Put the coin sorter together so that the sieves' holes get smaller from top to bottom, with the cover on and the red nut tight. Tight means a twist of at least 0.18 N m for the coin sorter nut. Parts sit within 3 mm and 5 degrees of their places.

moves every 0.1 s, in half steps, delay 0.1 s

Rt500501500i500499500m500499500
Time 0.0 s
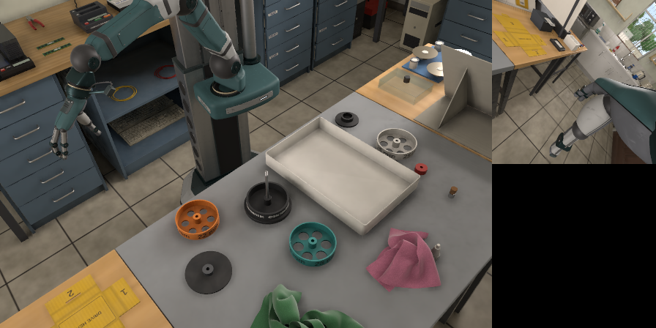C545 R370690468500600500436500423096t515488623i521606624m504606625e442632561

R508502498t500512501i500488501m500488500
R519502492498500499500t500511501i500487501
R539504484495500497500t500514501i500487501m500488500
R561506473491500497500t500512500i500489500m500488500
R578510468489500493500t500504500i500498500m500499500
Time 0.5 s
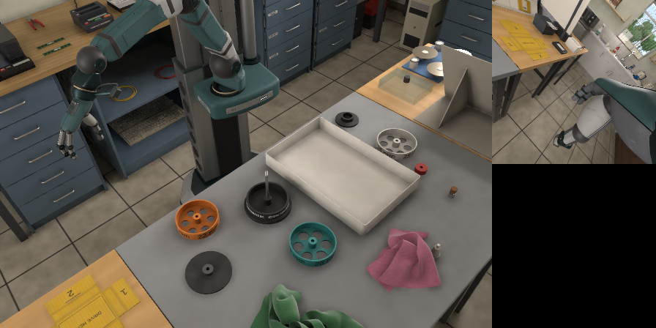C545 R376691466501600497437499423075t515502625i521591626m504593625e444631562

R589512463489500491500t501515500i500491500m500495500
R592510460487498491500t500504500i500499500m500499500
R594512459487498491500t500515499i500491499m500493499
R594512459486498489500t499497500i500501500m500496500
R596512458488498489500i500501500
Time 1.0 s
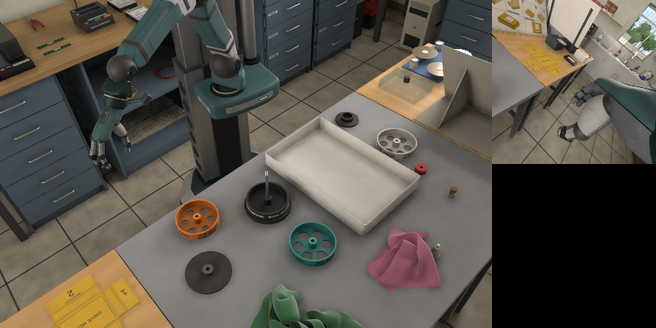C545 R400694455509599486437495423053t515516624i521581625m504586625e452628564

R597510460488498489500
R597512460488498489500
R594512459490498488500
R594514459490498486500
R592518460490496486500
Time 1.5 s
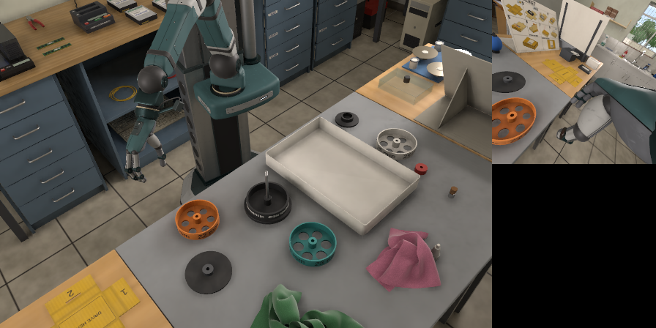C545 R426697444520595476438493422059t515510625i521584626m504584625e457628563

R591526462490496488500
R584538466493494490500
R572550470496494493500
R558550476496494495500
R541546483
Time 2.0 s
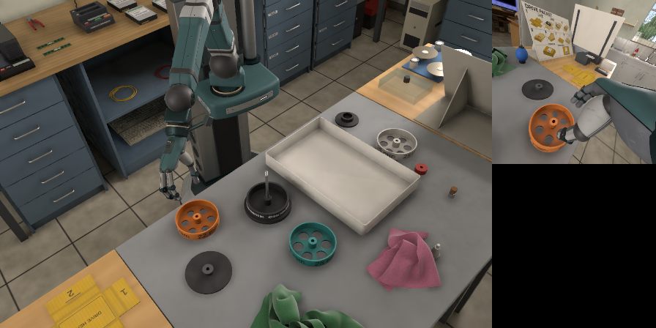C545 R448707435529591472441494420059t515510625i521584626m504584625e460630557

R524532491499496498500
R513518494
R506506498
R502502499
hold
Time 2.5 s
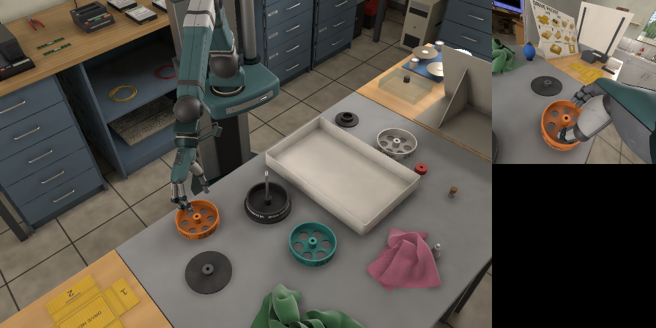C545 R452713433531591472443494418059t515510625i521584626m504584625e461632553

hold
hold
R496510493t501506500i500493500m500493500
R493520485t501511500i500489500m500488500
R491538478500502500500t500511500i500489500
R489550476t500508499i500496499m500498499
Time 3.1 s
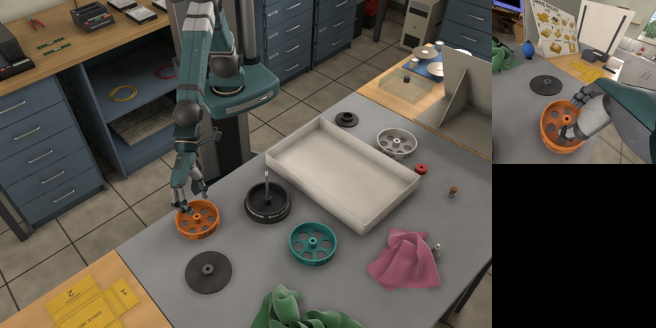C545 R451716431530591472442494418044t515517625i521576626m504576625e461633551

R491550484t500502500i500497500m500498500
R496542495t501506498i500494499m500497499
R500530500t501515497i500488498m500492499
R500516500t500503500i500498500m500499500
Rt499495501i500505501
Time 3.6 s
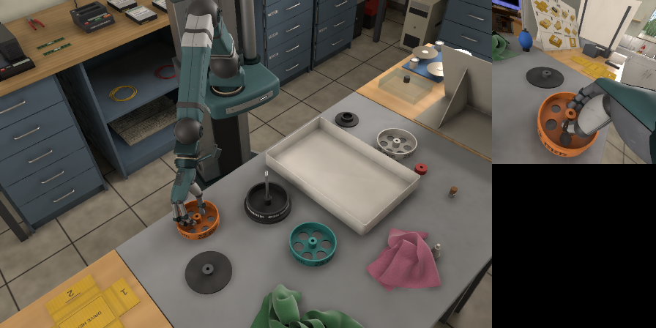C545 R450727428530591471442494419023t516530623i521565624m504569624e459637543

Rt499490502i500507501
R500502500t500494501m500503501
Rt500498500
hold
R500498500
Rm500503501
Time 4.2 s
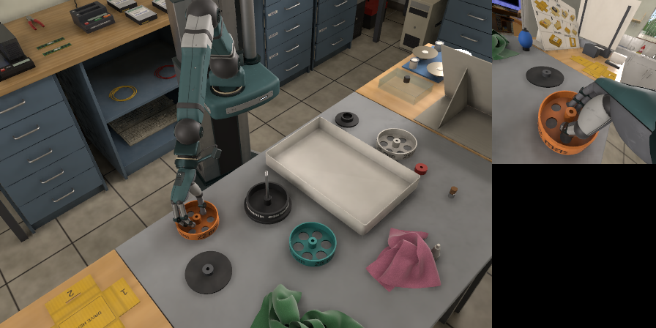C545 R450728428530591471442494419035t515522624i521572625m504571625e459638543

R499498498
Rm500499500
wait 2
Rt500504500i500496500m500495500
R499498498m500495500
Rt500504500i500496500m500495500
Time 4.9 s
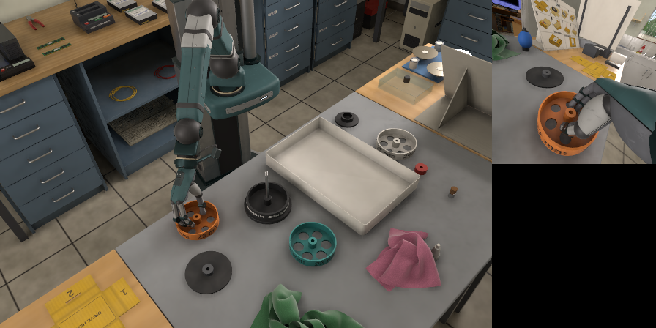C545 R450727428530591471442494419034t515522624i521571625m504571626e459638543

Rt500504500i500496500m500494500
Ri500496500m500495500
Rt500503500i500496500m500494499
Rt500504500i500496500m500494499
Ri500496500m500495500
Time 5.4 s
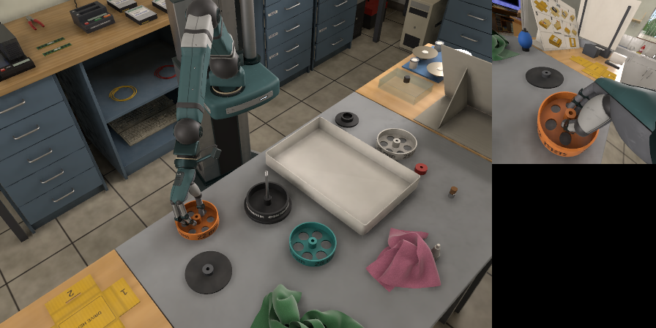C545 R450727428530591471442494419021t515528624i521564625m504562625e459638543

Rt500504500i500496500m500496500
Rt500501500i500499500m499500500
Rt500506498i500497499m500499499
Rt501511497i500494498m500498498
Rt501513496i499493497m501496498
Rt501510498i499494498m500497499
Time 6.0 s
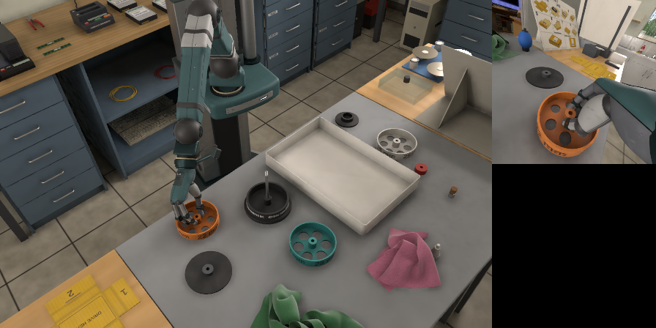C545 R450727428530591471442494419015t515531624i521562625m504559625e459638543

R498488501t500508498
R500474500
R502450501
R504428501
R507412502
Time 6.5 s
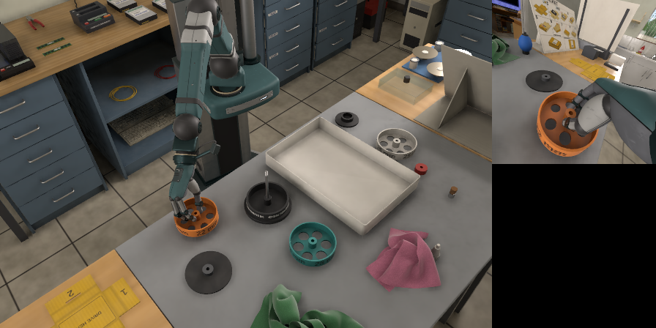C545 R450721428530591471442494419014t515531624i521562625m504559625e460636545

R512404505500498500500
R523406508500496500500t501510497i500493498m501496498
R536412510500494500500t501512497i500492498
R557428514500490500500m500495498
R573446520500486500500
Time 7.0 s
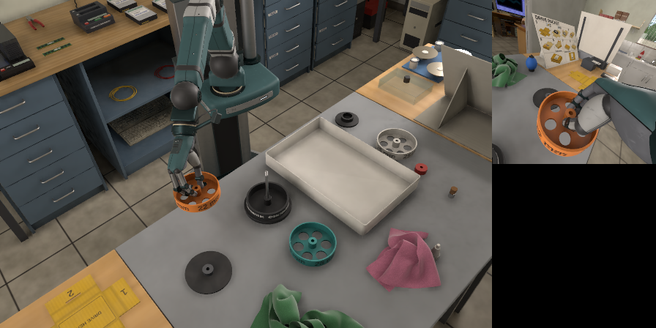C545 R455697429531591472444494417014t515531624i521561625m504559625e462631555

R582468521500486500500
R584488523500486500500t501512496
R572498518500488500500
R554500513500490500500
R534500509
